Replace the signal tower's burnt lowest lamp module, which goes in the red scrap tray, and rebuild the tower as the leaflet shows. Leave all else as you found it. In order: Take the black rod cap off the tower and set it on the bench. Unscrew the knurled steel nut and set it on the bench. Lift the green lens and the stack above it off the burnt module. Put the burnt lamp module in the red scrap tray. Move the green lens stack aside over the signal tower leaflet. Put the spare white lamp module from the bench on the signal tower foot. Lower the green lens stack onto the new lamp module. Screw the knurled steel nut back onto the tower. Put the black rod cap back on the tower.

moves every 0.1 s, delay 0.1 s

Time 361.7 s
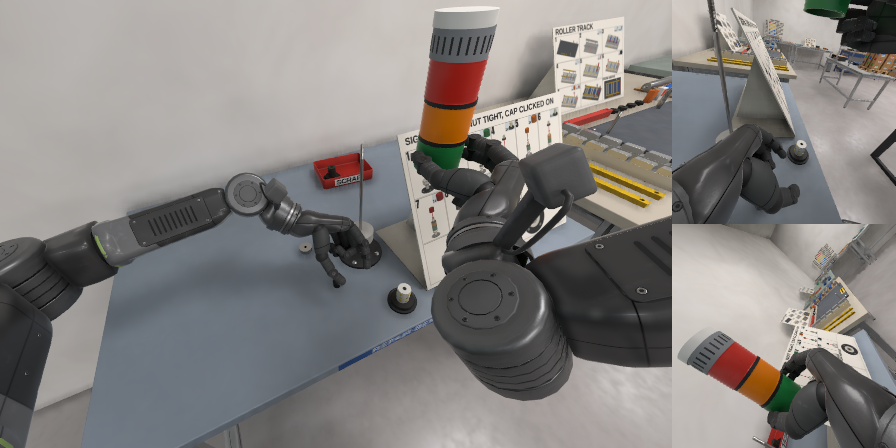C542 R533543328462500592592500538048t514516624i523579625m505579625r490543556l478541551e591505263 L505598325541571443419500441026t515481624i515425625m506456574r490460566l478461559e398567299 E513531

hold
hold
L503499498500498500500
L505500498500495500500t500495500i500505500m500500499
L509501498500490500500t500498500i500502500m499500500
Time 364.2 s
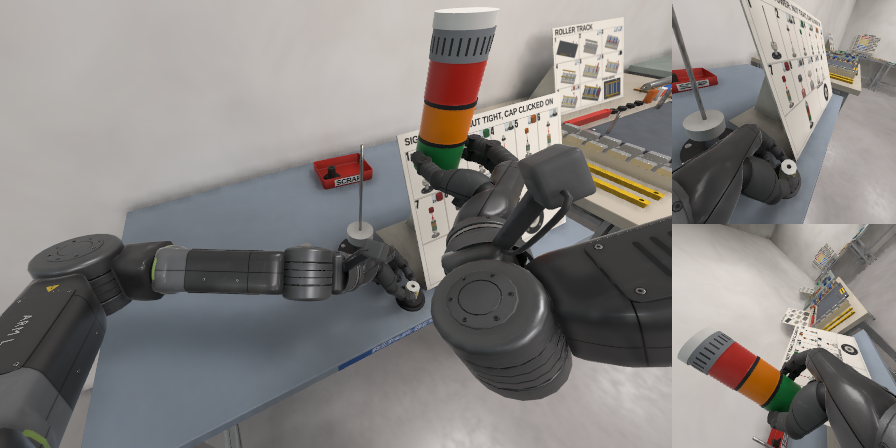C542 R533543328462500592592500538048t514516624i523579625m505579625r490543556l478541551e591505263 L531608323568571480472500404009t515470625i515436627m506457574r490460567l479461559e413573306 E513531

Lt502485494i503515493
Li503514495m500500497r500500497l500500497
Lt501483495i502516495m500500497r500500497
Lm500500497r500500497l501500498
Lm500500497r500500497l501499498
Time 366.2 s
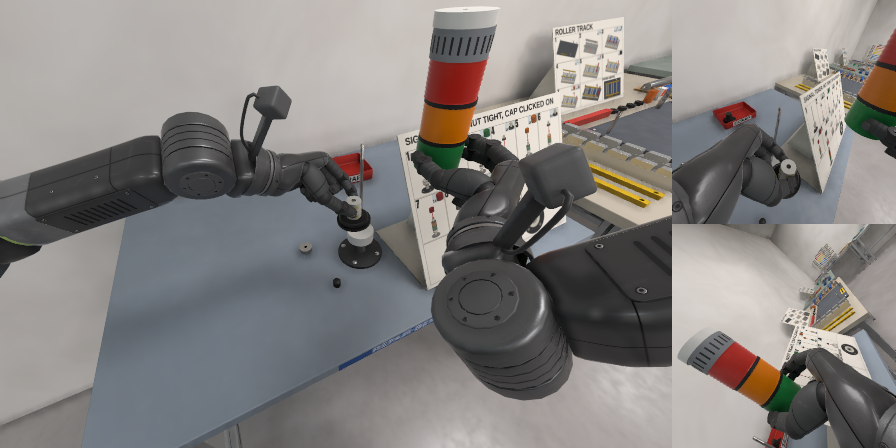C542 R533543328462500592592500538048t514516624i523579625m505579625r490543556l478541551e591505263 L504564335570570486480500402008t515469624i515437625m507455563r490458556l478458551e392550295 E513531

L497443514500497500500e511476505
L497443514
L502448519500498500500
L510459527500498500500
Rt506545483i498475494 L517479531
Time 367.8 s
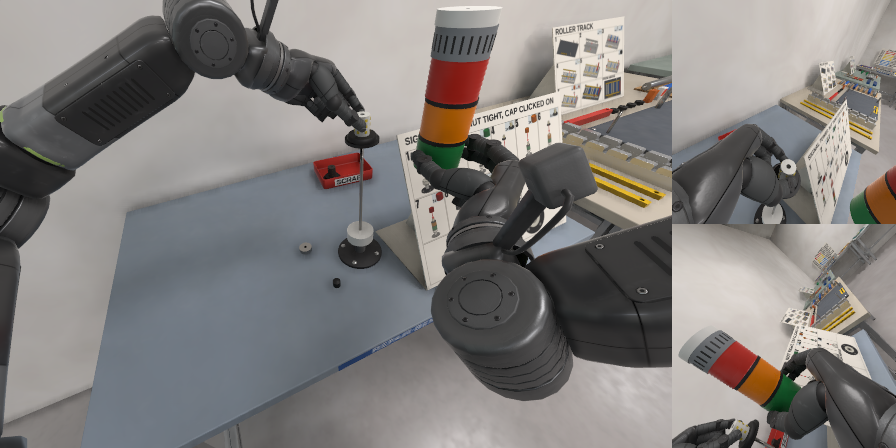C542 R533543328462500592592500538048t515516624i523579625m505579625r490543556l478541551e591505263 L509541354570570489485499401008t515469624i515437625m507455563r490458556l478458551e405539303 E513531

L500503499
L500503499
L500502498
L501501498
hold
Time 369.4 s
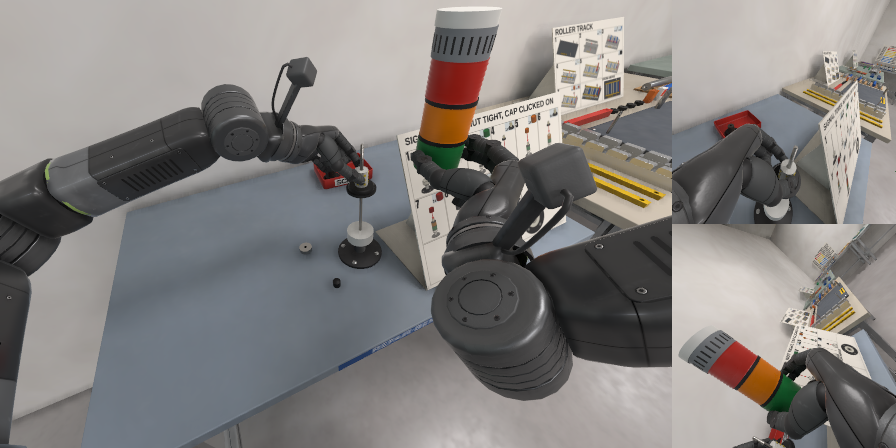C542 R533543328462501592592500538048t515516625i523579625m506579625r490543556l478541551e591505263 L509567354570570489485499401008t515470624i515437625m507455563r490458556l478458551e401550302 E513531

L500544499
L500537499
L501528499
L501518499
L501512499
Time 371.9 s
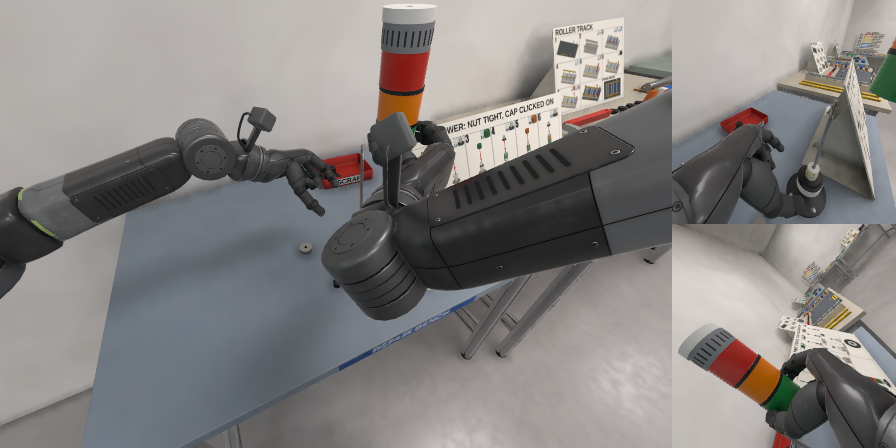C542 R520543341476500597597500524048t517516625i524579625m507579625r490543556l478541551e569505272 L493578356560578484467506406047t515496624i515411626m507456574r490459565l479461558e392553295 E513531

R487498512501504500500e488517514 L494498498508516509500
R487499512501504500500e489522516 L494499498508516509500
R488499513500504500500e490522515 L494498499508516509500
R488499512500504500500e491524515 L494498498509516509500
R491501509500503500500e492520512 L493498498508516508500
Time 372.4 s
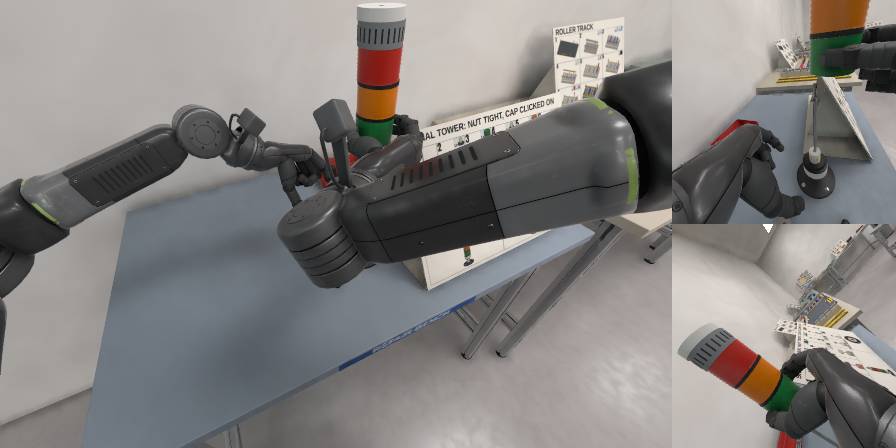C542 R514543348483500599599500517048t517516625i524579625m507579626r490543556l478541551e563513279 L489578355542589481441511420047t515496624i515411626m507456574r490460566l479461559e394553296 E513531

R493505506501502500500e492518510 L493498498508516508500
R496508502501501500500t503545483e496516508 L493498498508515509500
R499511500e498517508 L494499498508515509500
R501510499e501516507 L494499498508516509500
R501509499e500514507 L494498498508516509500
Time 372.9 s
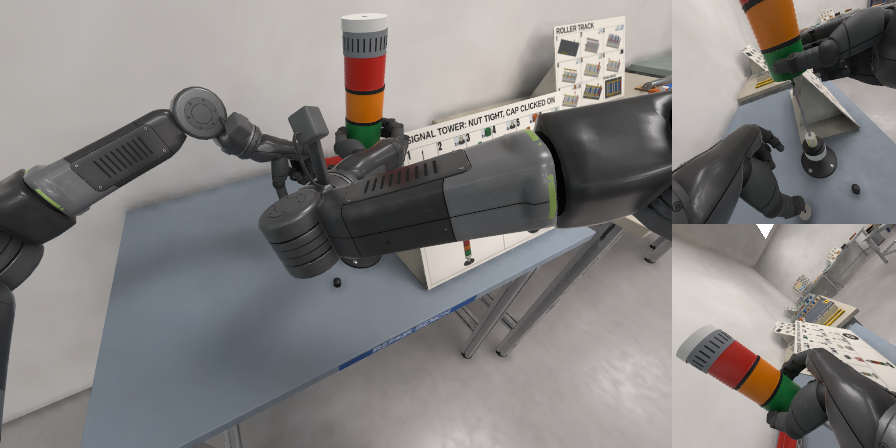C542 R510546351486500599599500514048t515515624i524579625m507579626r490543556l478541551e560522283 L484578355524596485421510440047t515496624i515411626m507456574r490460566l479461559e397552298 E513531

R501511499500500500500e501516506 L494499497508516509500
R501509499e499513505 L494498497508515509500
R501509498e500514505 L494499497508515508500
R500507498e501515505 L494499497508514508500
R501504499e502513504 L495498498506511506500
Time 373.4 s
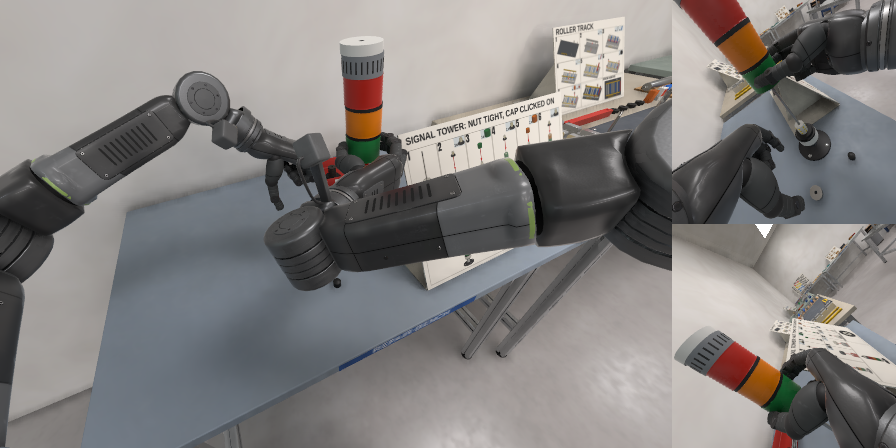C542 R510552352487500599599500513048t514515624i524579625m507579626r490543556l478541551e561528286 L480578355507600494407504464047t515496624i515411626m507456574r490460566l479461559e399550300 E513531

R501503499t507545484m498477493e503511503 L497498498504508505500
hold
hold
hold
hold
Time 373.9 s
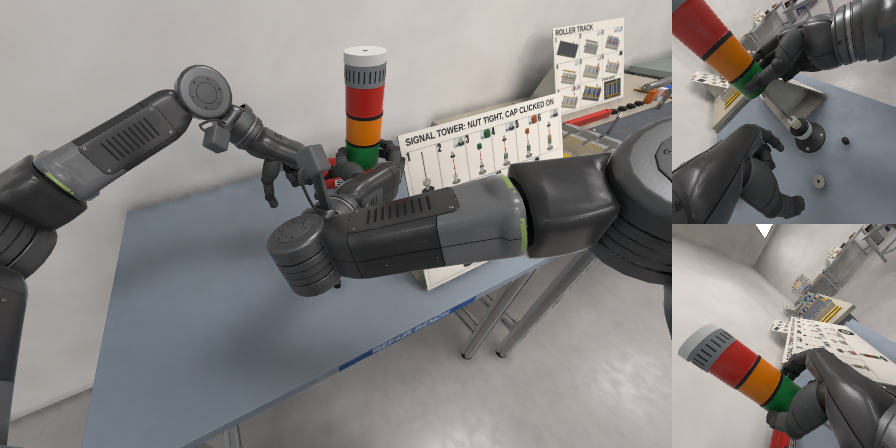C542 R510554352487500599599500513048t516515625i523579625m506579626r490543556l478541551e562533287 L479578355500600500403500476047t515496624i515411626m507456574r490460566l479461559e400550301 E513531

hold
Lt500502500i501497500m499500504
Lt500507500i504492500m499497522
Lt500512500i506487500m498475543
Lt500514499i506487499m500451545
Rt504546483m500478493 Lt500510498i505492498m499442528
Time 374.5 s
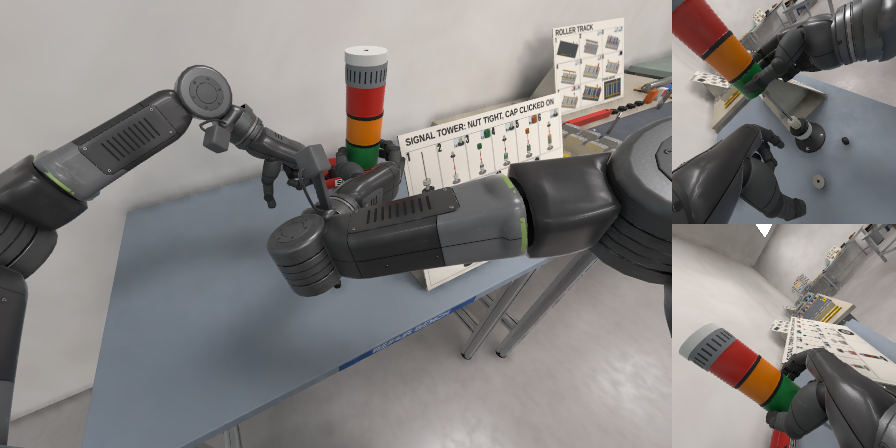C542 R510554352486500599599500514048t516515625i523579625m505578626r490543556l478541551e562533287 L479578355500600499403500476059t515502625i518402626m505453597r490460566l479461559e400550301 E513531

Lm502463508
Lm501480500
hold
hold
Rt504545484
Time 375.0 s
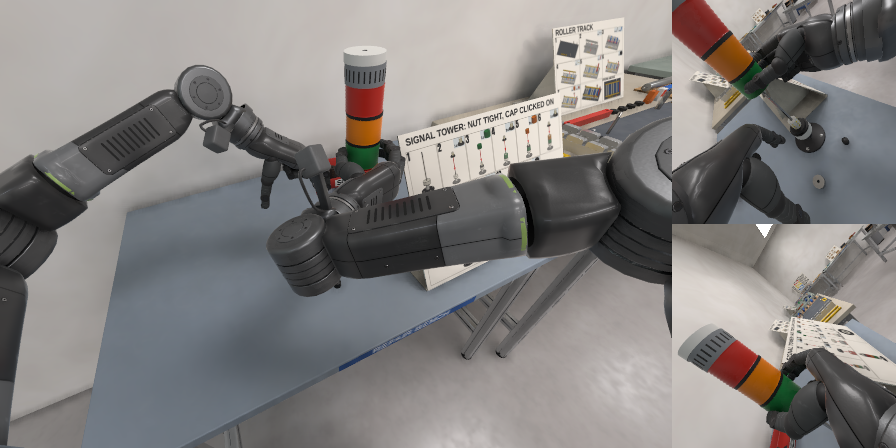C542 R510554352486500599599500514048t516515625i523579625m506579626r490543556l478541551e562533287 L479578355500600499403500476096t515512623i523398626m506395625r490460566l479461559e400550301 E513531

hold
hold
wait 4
R501499498 Lt500497501i501499499m500504500
Re501508502
R501501498499500500500
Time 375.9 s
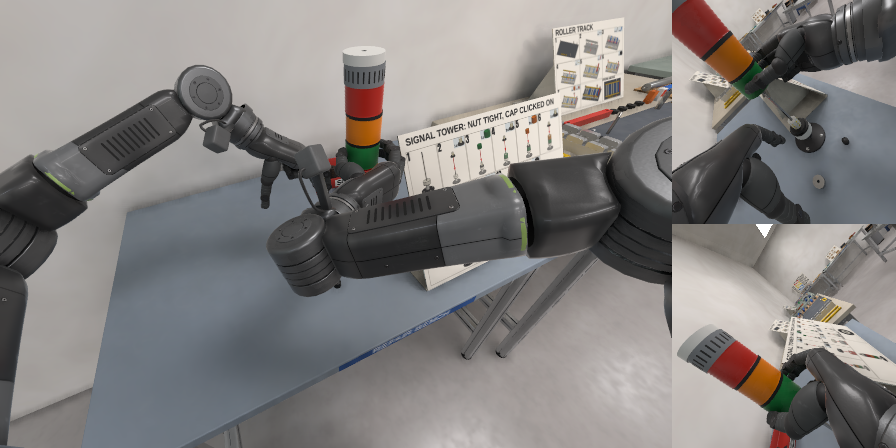C542 R510554352486500599599500514048t515515625i523579625m506579626r490543556l478541551e562533287 L479578355500600499403500476096t515512623i523399626m506394625r490460566l479461559e400550301 E513531

R501502499499500499500e502512503
hold
R500501499
R501501498
R500503498
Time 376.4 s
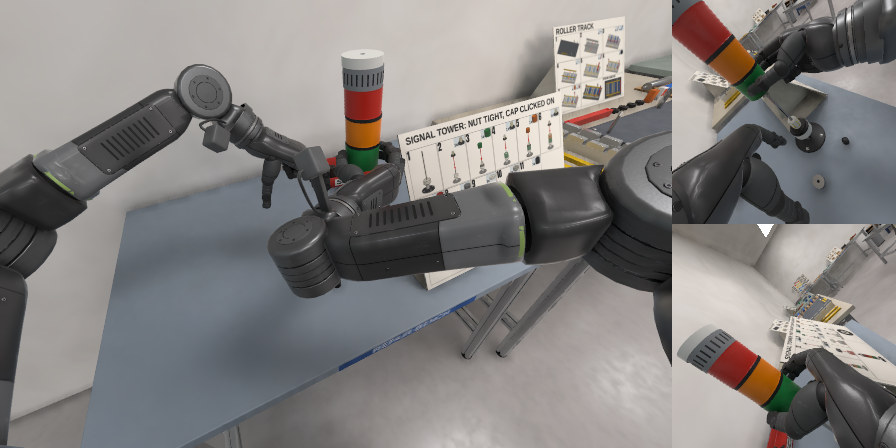C542 R510555352487501599599499513048t515515624i523579625m506579626r490543556l478541551e563536288 L479578355500600499403500476095t515509624i524402627m506397625r490460566l479461559e400550301 E513531

R501502498e501506501
R501501499e501509502
hold
hold
hold
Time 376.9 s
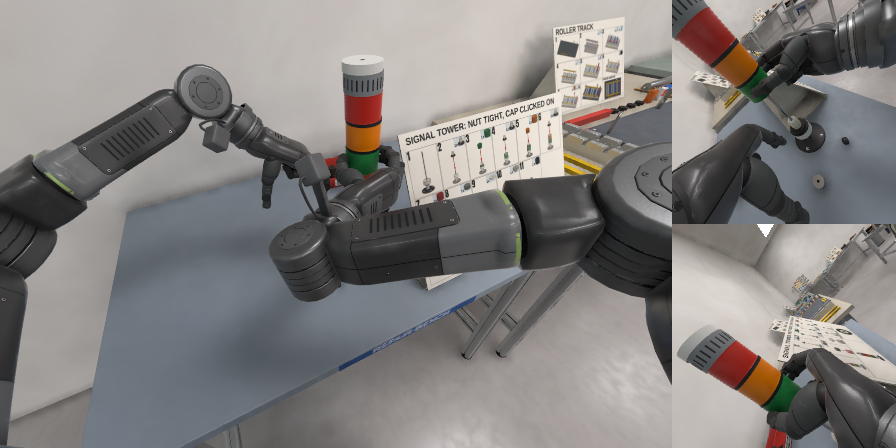C542 R510556352487501599599499513048t515515624i523579625m506579626r490543556l478541551e563539289 L479578355500600499403500475095t515509624i524402627m506397625r490460566l479461559e400550301 E513531

hold
hold
R500502499 Lt500492501i500500499m500506500
R500507499 Lt500486501i500505499m500512500
R500514498t503545484i498477495 Li500505498m500513500
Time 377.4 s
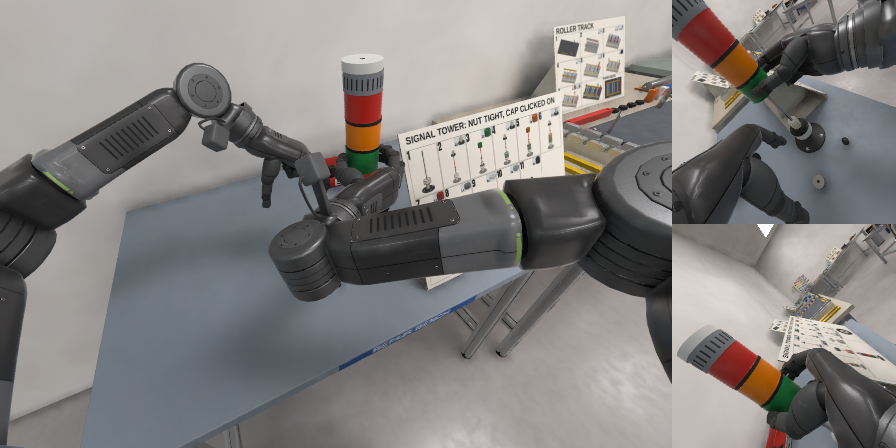C542 R510556352487501599599499513048t515515624i523579625m506579626r490543556l478541551e563539289 L479578355500600500403500476092t515508624i524402627m506398625r490460566l479461559e400549301 E513531

R501518498499500500500 Lt500496500i500504498m501505500
R501518498 Lt499500500i500501499
R501514499 Lt500494500i500499500m500504500
R501509498 Lt500499500i500503500m500503500
R500505499 L500499498t500497500
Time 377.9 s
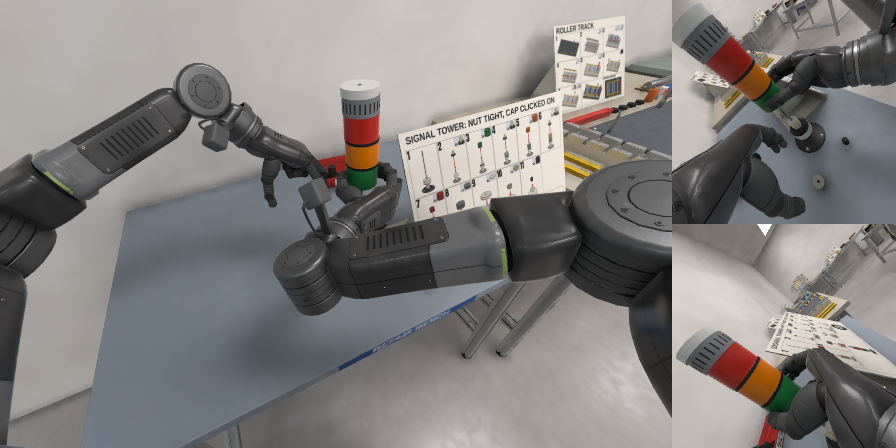C542 R510565351486502599599499514048t514515624i523579625m506579626r490543556l478541551e562543289 L479578355500600499403500476073t515497625i523408625m507409625r490460566l479461559e400549301 E513531

R500503498 Lt500491500i500508500m500505500r500500498l500500498
Lt500500499i500501500m500501500r500501500l500500501
R501500499 L500498499m500499500r500500501l500500501
R501499499 Lt500506500r500500501
Lt500503500
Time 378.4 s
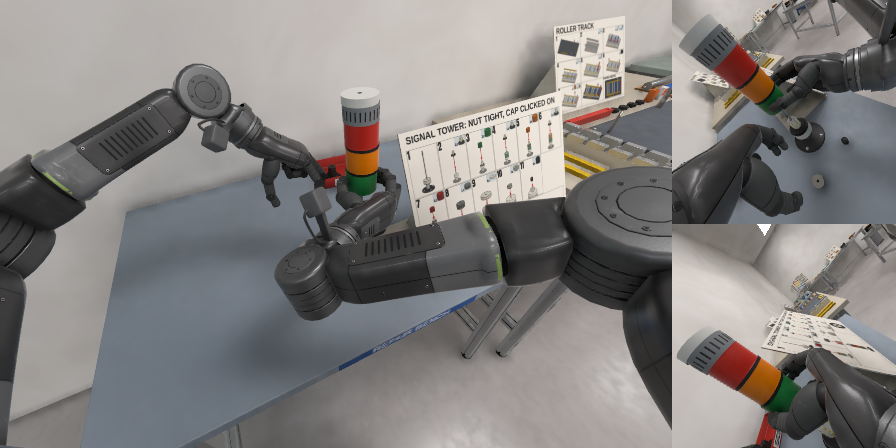C542 R510567351486502599599499514048t514515624i523579625m506579626r490543556l478541551e562544290 L478578354500600499403500476064t515492624i523412625m506413625r490460566l479461559e400550301 E513531

Rt506545484
hold
R501500499 Lt500494500i500505500m500505500
R501504499
R501510498500500501500 Lt500494500i500505500m500505500
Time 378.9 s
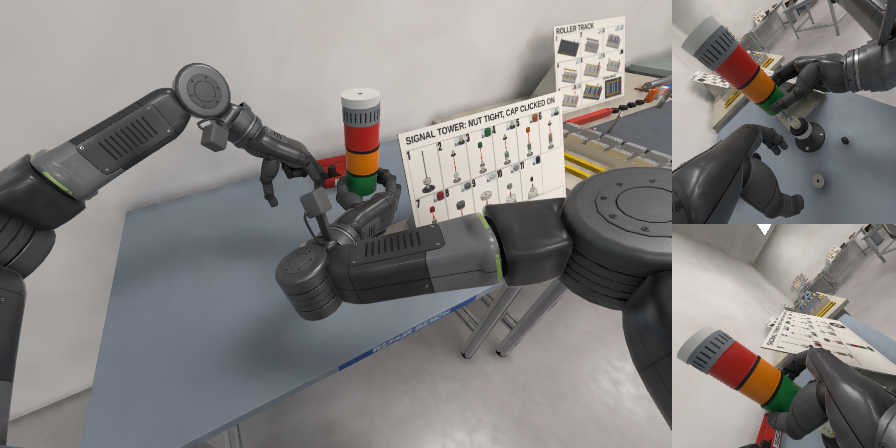C542 R510567351486502599599499514048t514515624i523579625m506579626r490543556l478541551e562545290 L478578354500600499403500476064t515493624i523414625m506414625r490460566l478461560e400549301 E513531

R501516498500500502500e496509501 Lt500498500i500501500m500501500
R501518498e495508501 Lt500493500i500504500m500503500r500500499l500500499
R501516499e495507501 Lt500499500i500501500m500501500r499500500l501500500
R501512499500500501500e496507501 Lt500492500i500505500m500504500r500500499l501500499
R501507499e498505500 Lt500502500i501500500m500501500r500500501l501500500
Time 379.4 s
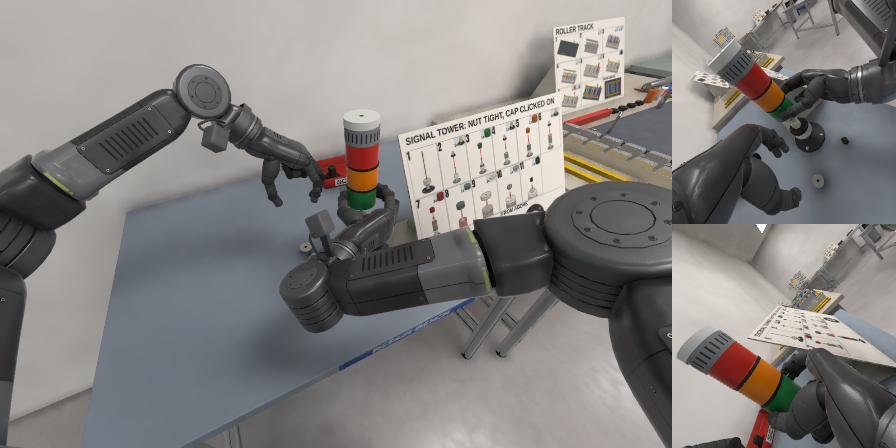C542 R510576351486502599599501514048t514515624i523579625m506579626r490543556l478541551e561548290 L478578355500600499403500475053t515486624i523418625m506418625r490460566l479461559e400550301 E513531

R501504498e497503500
R501502498 Li500499500m500499500
hold
L501499499
hold
hold
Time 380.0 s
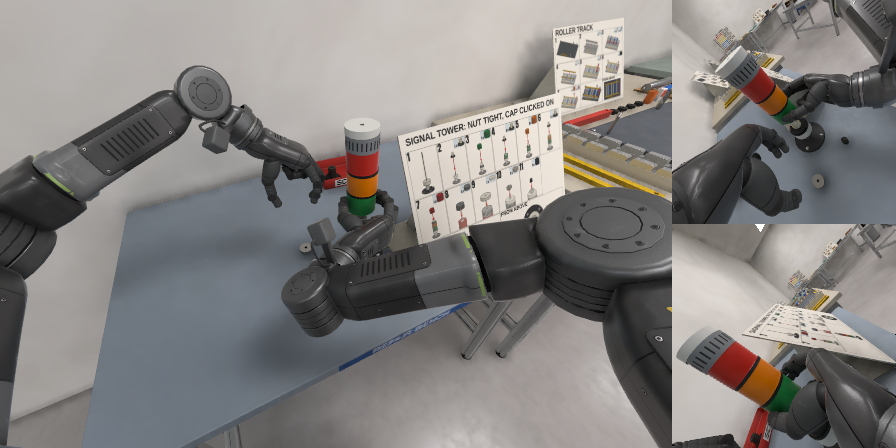C542 R510578352486502599599502514048t514515624i523579625m506579626r490543556l478541551e560550290 L478578355500600499403500476054t515488624i524419625m506419625r490460566l479461559e400550301 E513531

R501502498 Lt500495500i500505500m500505500
R501506498
R501511498 Lt500495500i500505500m500505500
R501511499 Lt500499500i500501500m500501500
R502509499 Lt500495500i500503500m500502500r500500499
R501506498t507545484 Lt500499500i500502500
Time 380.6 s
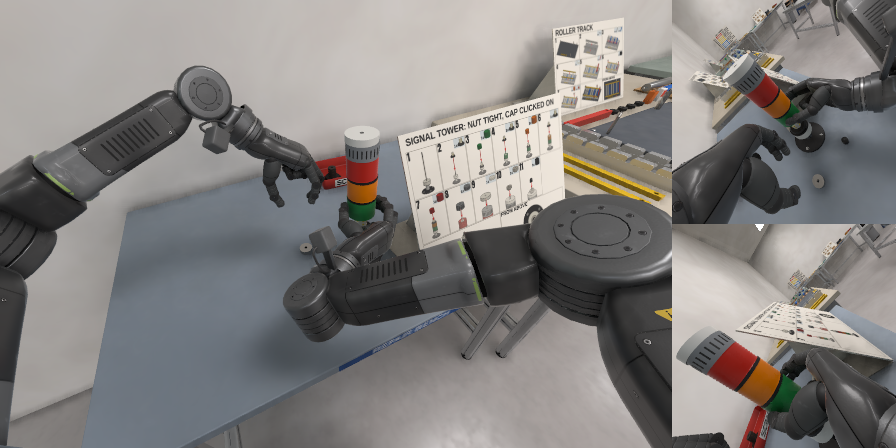C542 R510582351486502599599502514048t514515624i523579625m506579626r490543556l478541551e560552291 L478578355500600499403500476044t515483624i524424625m506424625r490460566l479461559e400550301 E513531

R501504498 Lt500496500i500502500m500502500
Lt499500500
R501500499 Lt499500500
Lt500501500
hold
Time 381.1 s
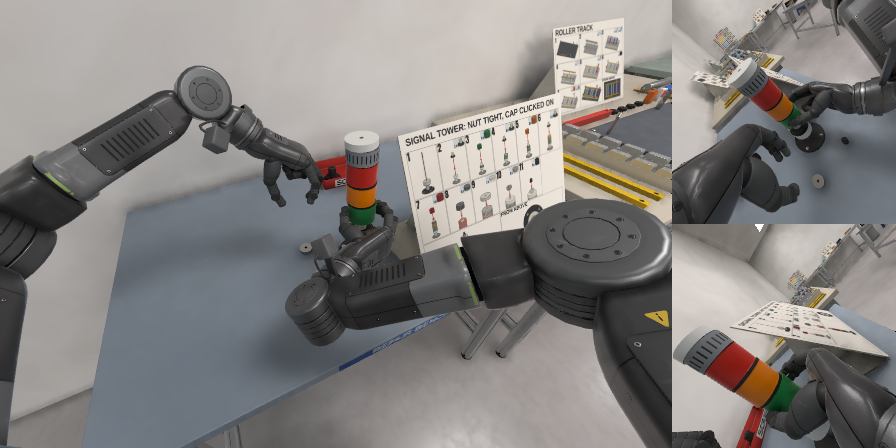C542 R511585351486502599599502514048t516515625i523579625m506579626r490543556l478541551e559553291 L478578355500600499403500476039t515481624i524426625m506426625r490460566l479461559e400550301 E513531

hold
R500498499
R500496499
R500495499
R501494498t504545484
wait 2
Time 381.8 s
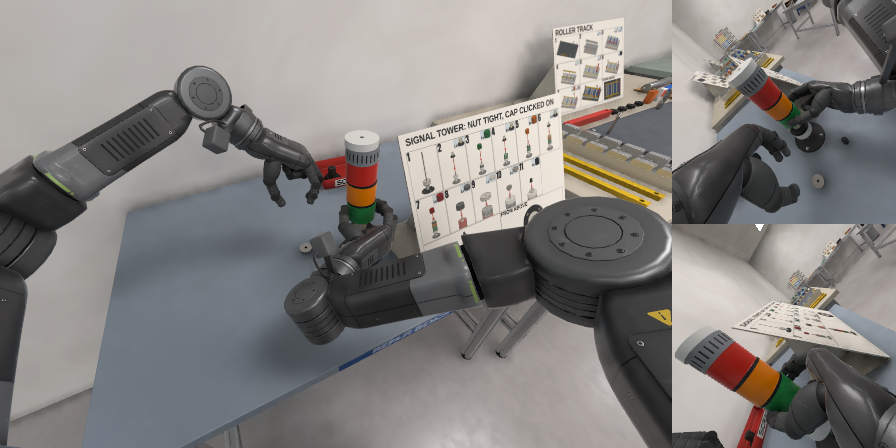C542 R510583351486502599599502514048t516515625i523579625m506579626r490543556l478541551e559553291 L478578355500600499403500476039t515481624i524426625m506426625r490460566l479461559e400550301 E513531

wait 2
R501498499500501501500
hold
R501500499501500501500
R501502498
R501503498
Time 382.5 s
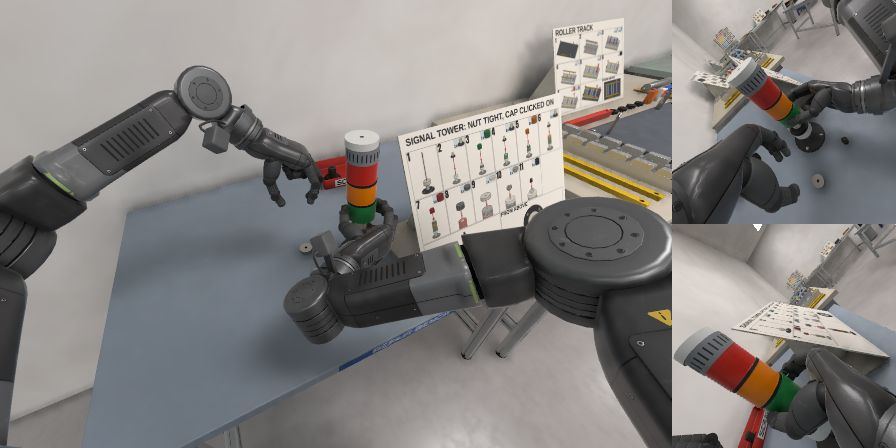C542 R511584351487502599599502513048t515515624i523579625m506579626r490543556l478541551e559553291 L478578355500600499403500476039t515481624i524426625m506426625r490460566l479461559e400550301 E513531

R501502499
hold
hold
hold
R501497498 L502491499500498500500t500503500i500497500m500497500
L503481499500495500500t500508500i500491500m500491500
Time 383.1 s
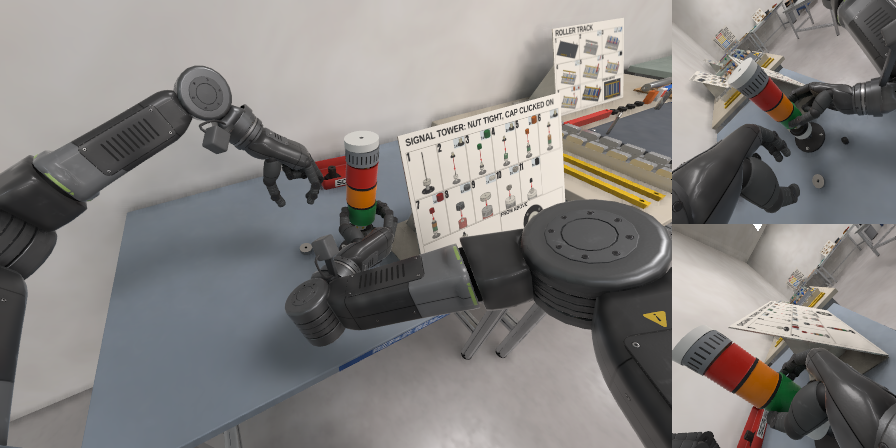C542 R511585351487501599599502513048t515515624i523579625m506579626r490543556l478541551e559553291 L478578355500600499403500476039t515481624i524426625m506426625r490460566l479461559e400550301 E513531

R501495499 L506465498500489500500t500513500i500486500m500486500
R501495499 L507453498500485500500t500516500i500484500m500484500e506477501
R501495499e498496500 L509443498501482500500e509469501
R501496498 L509441498501481500500e513466501
R500496499500500500500 L511442498500481500500
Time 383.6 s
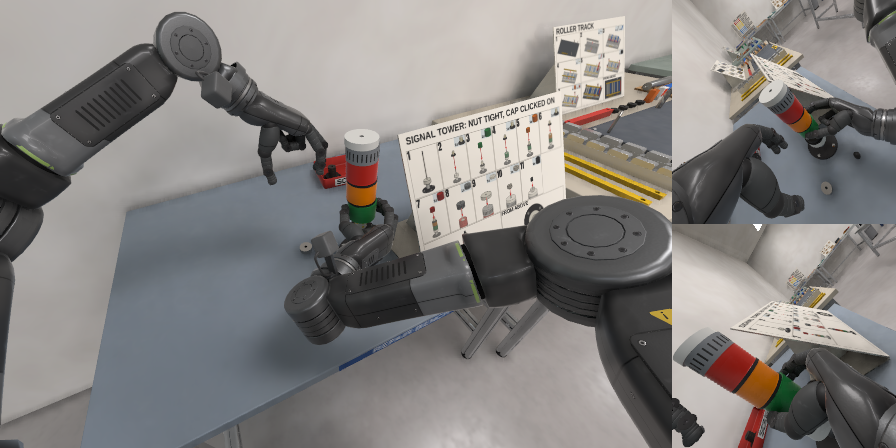C542 R511583351487502599599503513048t515515624i523579625m506579626r490543556l478541551e559552290 L481561354500600499409500458073t515497625i524409625m506409625r490460566l479461559e402541301 E513531

Rt504545484i499477495 L512445498500481500500
L519453498500480501500
L526462497501480501500
L536475496500480501500
L542484496500481500500e535475503
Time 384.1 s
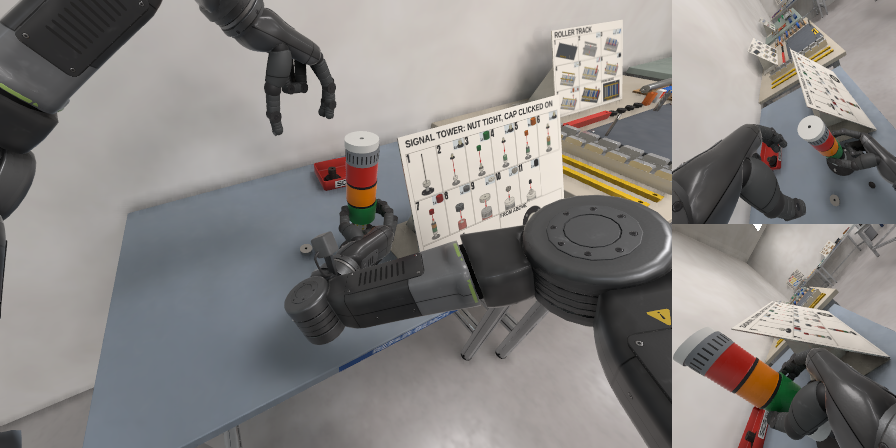C542 R511584352487502599599502513048t515515624i524579625m506579626r490543556l478541551e559552291 L488538355500600499428500430077t515500624i524407625m506407625r490460566l479461559e413526302 E513531

L546492496500481500500
L545497497501482500500
L533503497501487500500
L519508497501493500500
L507507498
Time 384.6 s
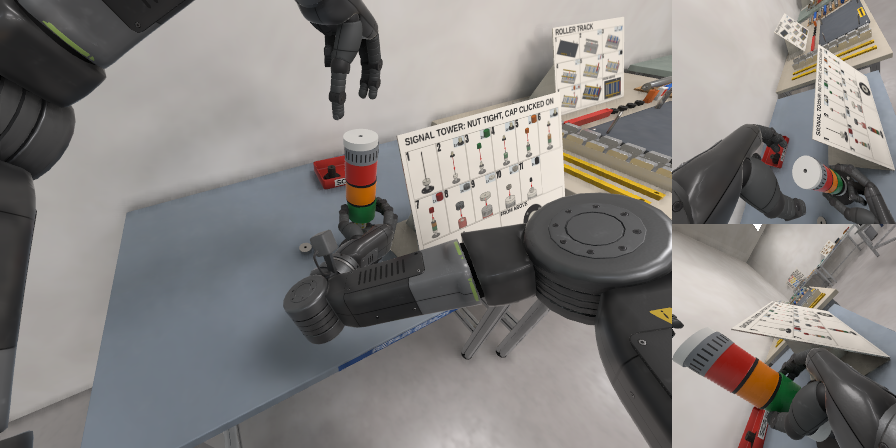C542 R510583351487502599599503513048t514515624i524579625m506579626r490543556l478541551e558552291 L508534353500600499452499412077t515500624i524407625m506407625r490460566l479461559e429516304 E513531

L503503499500499500500
hold
hold
hold
hold
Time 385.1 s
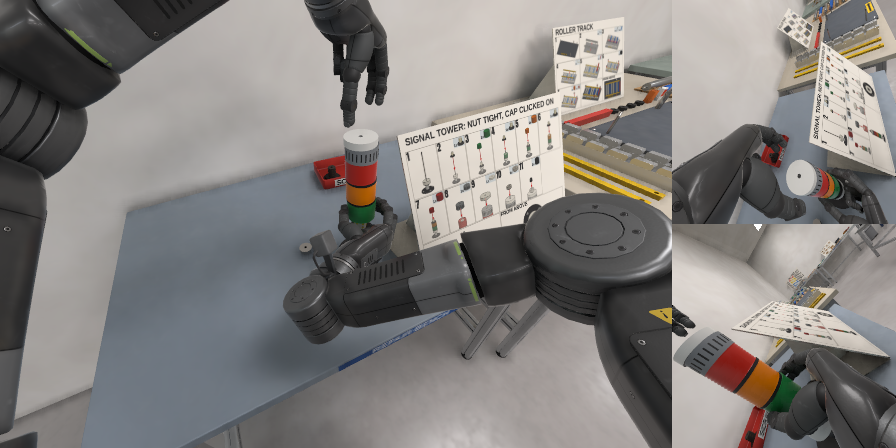C542 R510583351487502599599503513048t514515624i524579625m506579626r490543556l478541551e558552291 L510536353500600500454500411077t515500624i524407625m506407625r490460566l479461559e431517304 E513531

L499506498t500497500i500503500m500503500
L499514498i500501500m500501500
L498520499t501491501i500504501m500504500r500500499l500500499
L499520499t500499500i500501500m500501500r500500501l500500501
L500518499t500494500i500504500m500504500r500500499l500500499
L501514499t500501499i500499499m500502500r500500501l500500501
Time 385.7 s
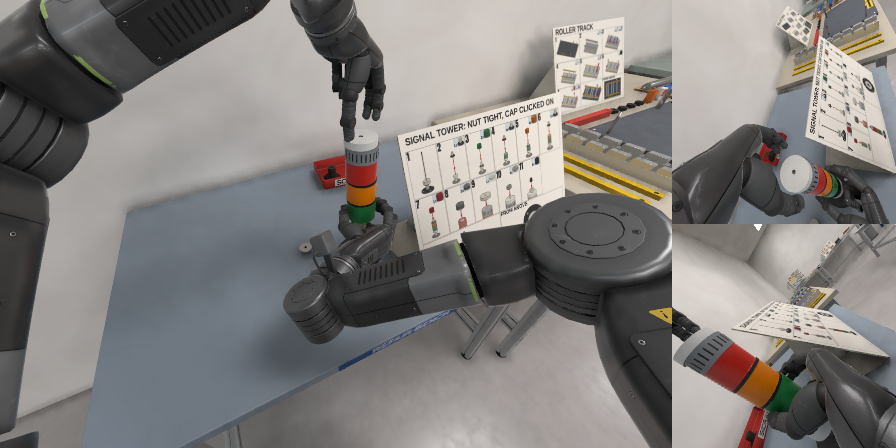C542 R510583351487502599599502513048t514515624i524579625m506579626r490543556l478541551e559552291 L509543353500600500454500411068t515494625i524410626m506410625r490460565l479461559e428520305 E513531

L501508499t500495500i500504500m500507500
Rt506545484m499477492 L501503498500501500500t500491500i500509500m500512500e499501500
L501499498500500500500t500488500i500512500m500512500e500498499
Lt500490500i500512500m500511500
Lt500503500i500505500m500500499
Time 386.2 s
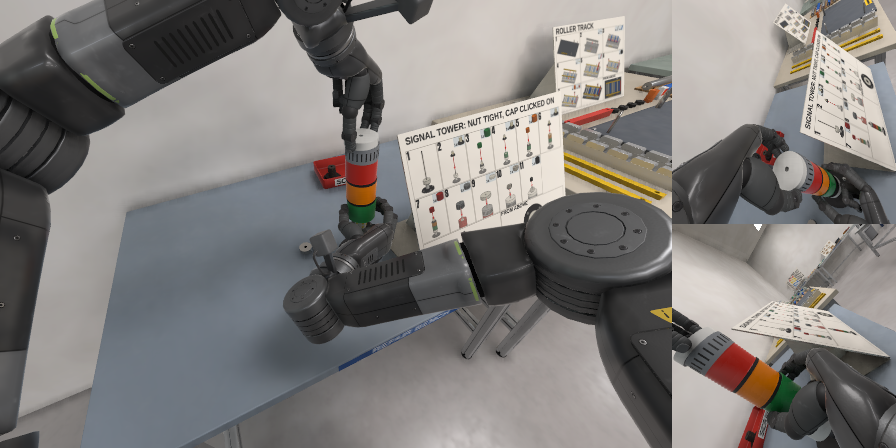C542 R510583351487502599599502513048t515515624i524579625m506579625r490543556l478541551e559551290 L509547353500600499454499411050t515486625i524419625m506421625r490460566l479461560e427521305 E513531

Lt500499500i500501500m500501500
Lt500490499i500502500m500503499r500500498l500500498
Lt501482497i499505499m500508498r500500497
Lt501482497i499507499m500509498l501500497
Lt501482497i499510499m500511498r500500497l501499497
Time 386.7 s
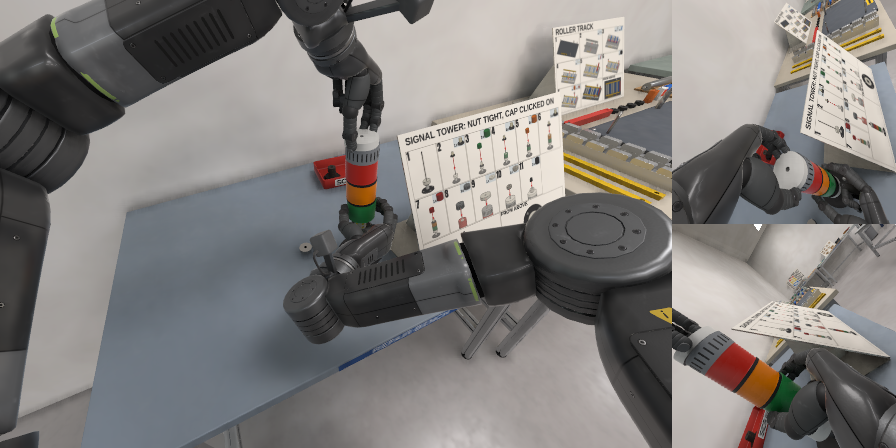C542 R510583351487502599599502513048t515515624i524579625m506579625r490543556l478541551e559552291 L509547353500600499454499411047t515485625i524422626m506423625r490460565l479461558e427521306 E513531

L501497499r500500497
Lr500500497l501500498
Li499509498r500500497l500500498
hold
Lr500499497l500500498
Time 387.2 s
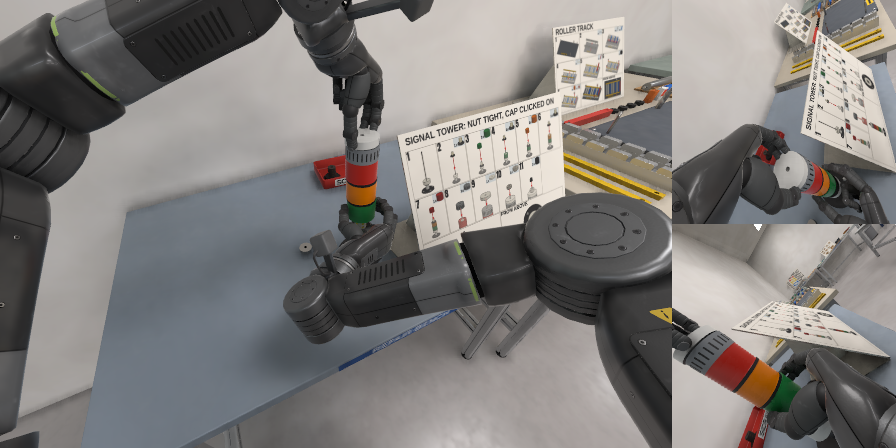C542 R510583351487502599599502513048t515515624i524579625m506579625r490543556l478541551e559552291 L509547354500600499454499411046t515484624i524423626m506424626r490460560l479460555e427521306 E513531

hold
Lr500499498l500499498
R501499499
R501501499
R501503499 Lm500510497r499499499l500499499
R501504498
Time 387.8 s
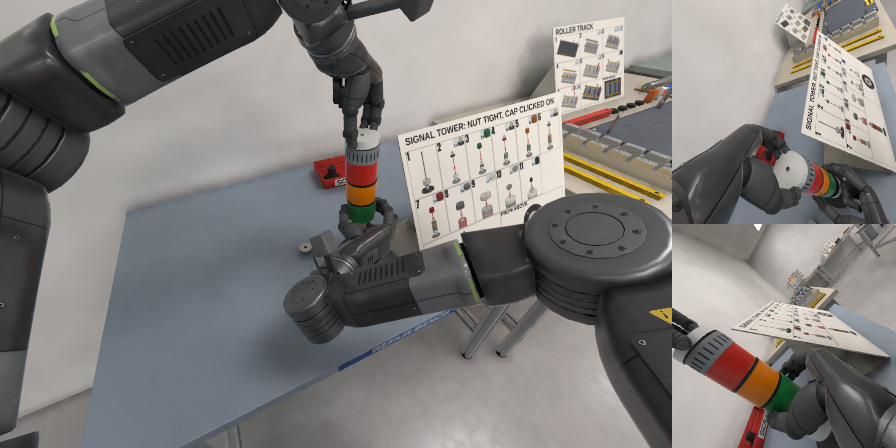C542 R510583351487502599599502513048t515515624i524579625m506579625r490543556l478541551e559552291 L509547354500600499454499411046t515484624i524423625m506424626r490459557l478459552e427521306 E513531

R501503498
Lr500498499
hold
hold
L501500498
L501502499
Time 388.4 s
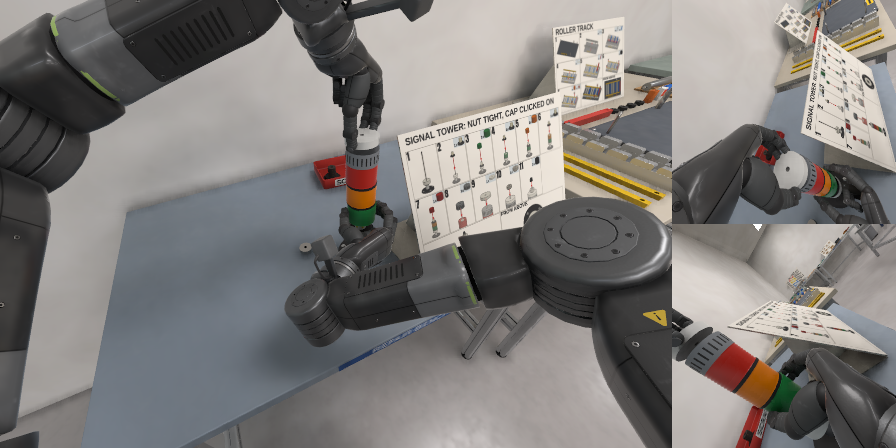C542 R510585351487502599599502513048t515515624i524579625m506579625r490543556l478541551e558553291 L509547354500600499454499411046t515484624i524423625m506424625r490457556l478458551e427521306 E513531

L501504499
L501503499
hold
L501500499
hold
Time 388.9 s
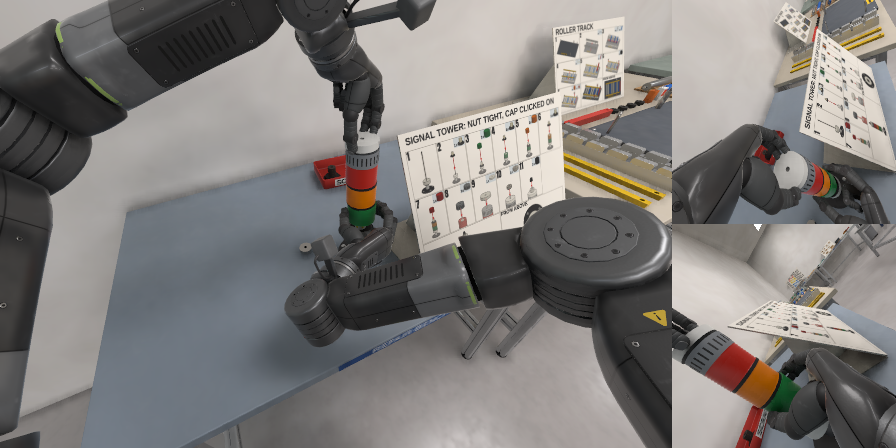C542 R510585351487502599599502513048t515515624i524579625m506579625r490543556l478541551e558553291 L509548354500600499454499411046t515484624i524423625m506424625r490457556l478458551e427522306 E513531

hold
L501498498
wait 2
L501498498
Rt507545484i497477495
L501498498
hold
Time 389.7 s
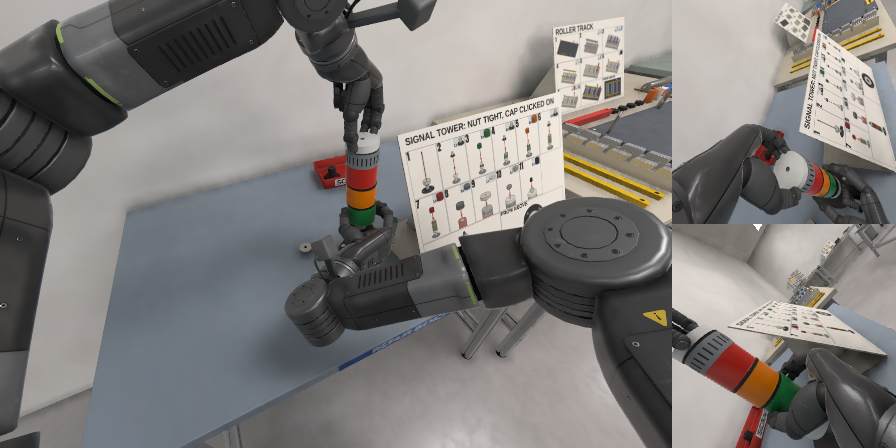C542 R510585351487502599599502513048t516515625i523579625m506579625r490543556l478541551e558553291 L509548354500600499454499411046t515484624i524423625m506424625r490457556l478458551e427522306 E513531

hold
L501499498
Rt504546484
hold
L501500499t501486498i499507499m500507498
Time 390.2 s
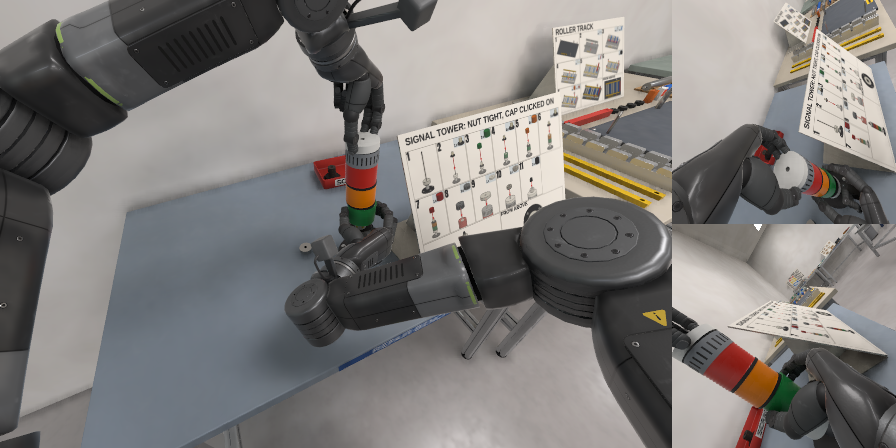C542 R511585351487502599599502513048t517515625i523579625m505578625r490543556l478541551e558553291 L510548353500600499454499411046t515484624i524423625m506424625r490457556l478458551e427522306 E513531

Lt500495500i500502500m500503500
L501499499500501500500t500501500i500499500m500499500
Rt503546484 L501498498500500500500t500501500i500498500
Lt500501500i500498500m500498500
Lt500502500i500498500m500498500
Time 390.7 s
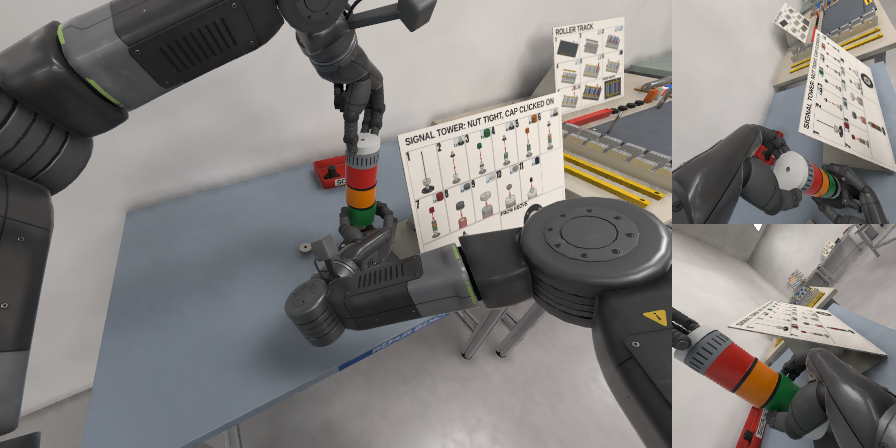C542 R510585351487502599599502513048t516515625i523579625m505578625r490543556l478541551e558553291 L510549353500600499454499411050t515487625i524421625m506422625r490457556l478458551e427522306 E513531

Lt500505500i500495500m500493500r500501501l500501501
L501494499t500510500i500490500m500489500r500501502
L501488499i500490500m500490500r500502506l501502505
L501480498r500501504l501501504
L500476498r500503504
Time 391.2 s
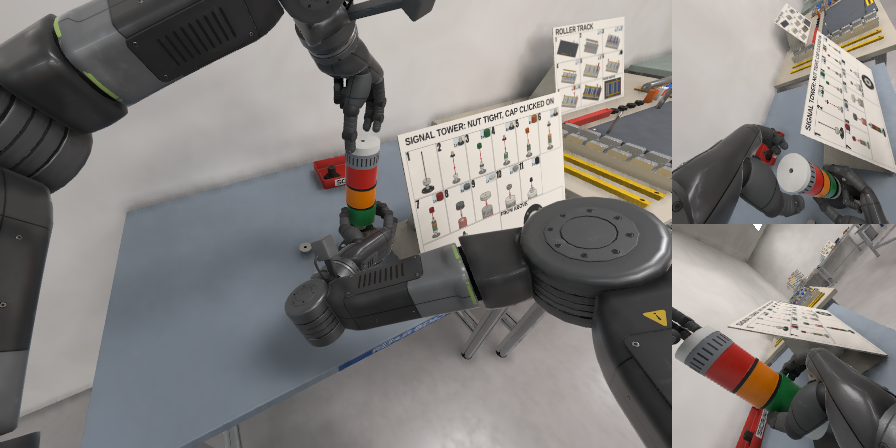C542 R511585351487502599599502513048t515515625i523579625m505578625r490543556l478541551e558553291 L510546353500600499454499411070t515496625i524411625m506411626r490459560l478460554e427521306 E513531

L500478499r500501505l501501503
L500483499
L501491498l500501503
Rt504545484i499477495
Lr500500501
